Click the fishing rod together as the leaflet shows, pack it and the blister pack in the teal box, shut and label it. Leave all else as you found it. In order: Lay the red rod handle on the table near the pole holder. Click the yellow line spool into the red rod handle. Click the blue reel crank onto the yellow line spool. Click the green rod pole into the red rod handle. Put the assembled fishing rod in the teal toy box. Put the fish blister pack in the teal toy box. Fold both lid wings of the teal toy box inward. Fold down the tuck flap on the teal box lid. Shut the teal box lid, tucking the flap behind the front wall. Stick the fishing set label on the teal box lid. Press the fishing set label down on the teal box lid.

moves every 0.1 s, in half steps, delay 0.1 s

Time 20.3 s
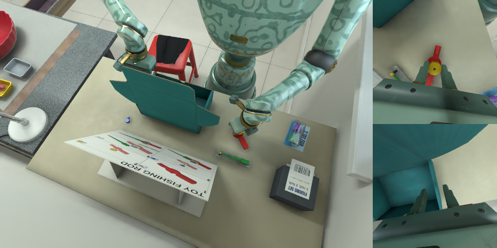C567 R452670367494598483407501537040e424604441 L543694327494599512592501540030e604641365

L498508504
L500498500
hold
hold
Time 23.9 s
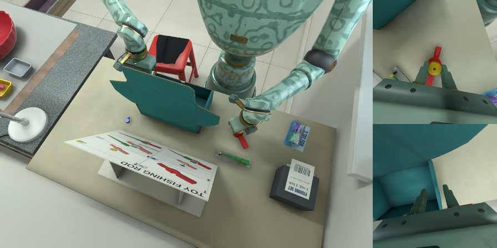C567 R452670367494598483407501537040e424604441 L543694328494599512592500540030e604641365

L500506500
L500510500
L502510500
L502510500
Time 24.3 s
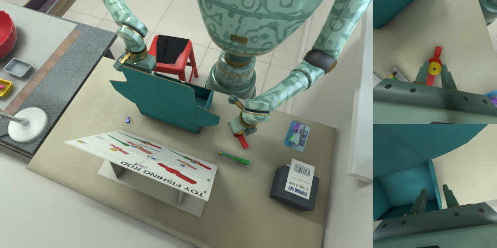C567 R452670367494598483407501537040e424604441 L543695327494599512592500540030e604641365

L500510502
L500510500
L500510500
L500510500
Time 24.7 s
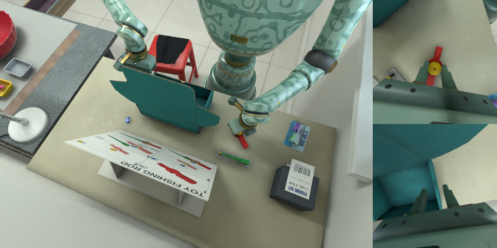C567 R452670367494598483407501537040e424604441 L543698327494599512592500540030e604641365

L500508502
L500506502
L500500500
hold
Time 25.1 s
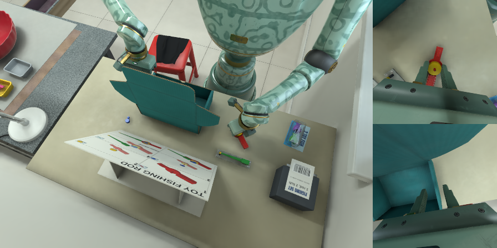C567 R452670367494598483407501537040e424604441 L542699327494599512592501540030e604641364

hold
L502500502
hold
hold
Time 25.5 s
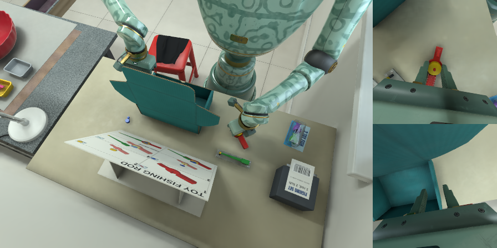C567 R452670367494598483407501537040e424604441 L543699327494599512592501540030e604641364

R502506504 L500500502500500500512
R502516506
R505530510
R505542510500500502500 L500496500
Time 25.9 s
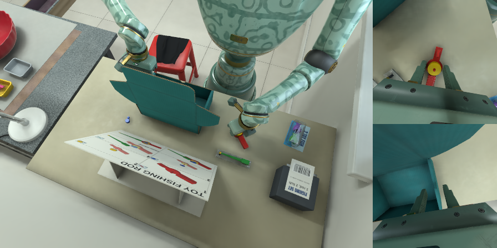C567 R452673369494598483407501537040e425605442 L543699327494599512592501540042e604641365

R503548508 L500486500
R502544502 L502472500500498500500
R502532502 L506450498500490502500
R500520500500498500460 L514436493500478506500
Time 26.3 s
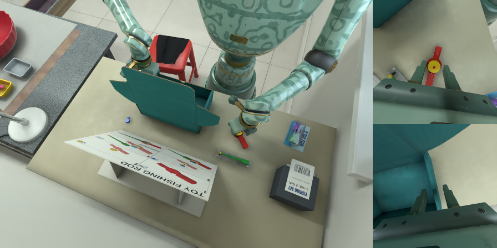C567 R453683369493598484407500536040e428609442 L543693327493599512590501543042e604641365

R500510500 L523446488503460510500
L533462484505442514500e524506528
L537470481503436516500e527508536
L537472479503436516500e527506536
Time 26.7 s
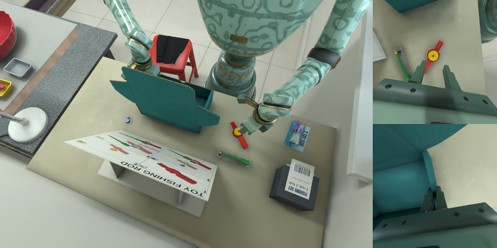C567 R453684369494598484407500536009e428610442 L549683324479597509567508574042e610643371

L539472479503434516500e522504534
L539470479503434516500e519504537
L539472479503436514500e513504537
L538472477503436514500e507502536
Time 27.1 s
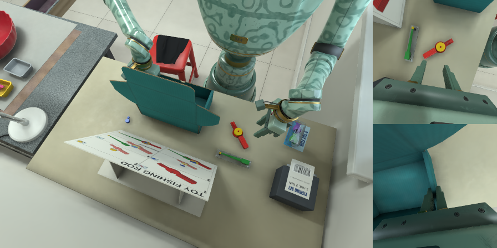C567 R453684369494598484407500536009e428610442 L557677319467595499528510595042e614643377

L538470475503436516500e503502538
L538470477503436516500e497502536
L542470477503434516500e491502537
L542472477503436516500e484502535
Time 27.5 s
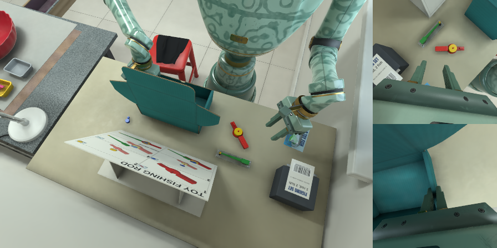C567 R453684369494598484407500536009e428610442 L567670313461590481471507595042e614644387

L538474477503440514500e480502529
L537476481503446512500e478502524
L527480486501460510500
L517488491500474506500
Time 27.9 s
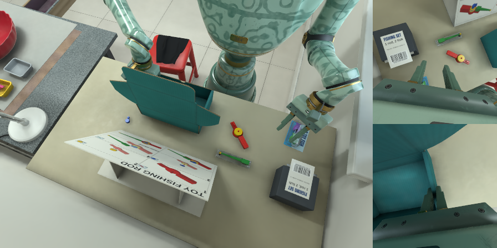C567 R453684369494598484407500536009e428610442 L574666310462587469438501578042e610644392

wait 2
L500500500
L500500500500500500500
R500500502500502500500
R507500508500508500500
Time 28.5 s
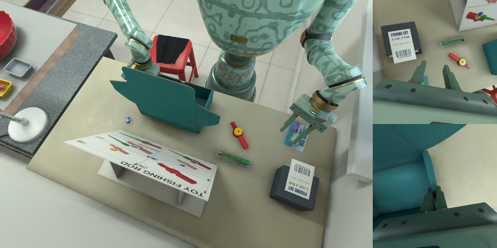C567 R453684369494598484407500536009e428610442 L576665309463587466432500573042e609644393

R515500513500514500500
R523500518500518500500
R530500522500522500500
R532500522500524500500
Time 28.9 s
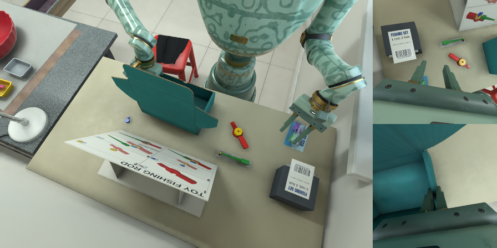C567 R456684372492598484410500544009e429611443 L576665309463587466432500573042e609644393

R532500522500524500500
R531500520500524500500
R533500520500524498500
R535500520500524498500
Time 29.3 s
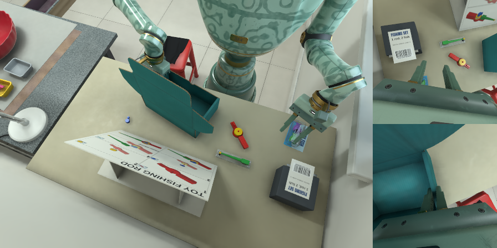C567 R463684377489598486422500562009e433615445 L576665309463587466432500573042e609644393

R533500518500522500500
R531500514500520500500
R525500510500516500500
R512500505
